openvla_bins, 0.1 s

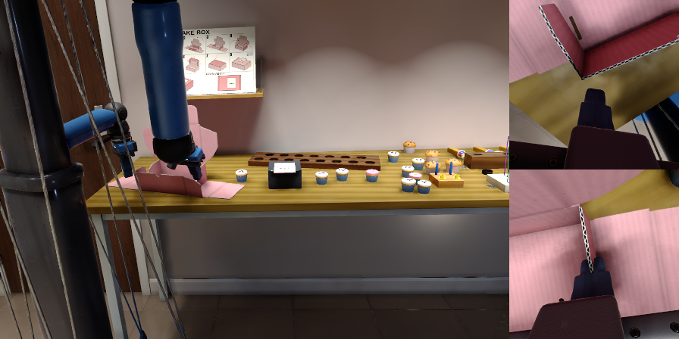R -214 23 1388, 19 72 67, 93 8 -35, 3. L -457 15 1337, 6 93 37, 57 27 -77, 0. Base. Camera 493, -4 -95 -31

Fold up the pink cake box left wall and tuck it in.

128 128 128 128 128 128 13 117 125 137 124 115 124 0 128 128 128
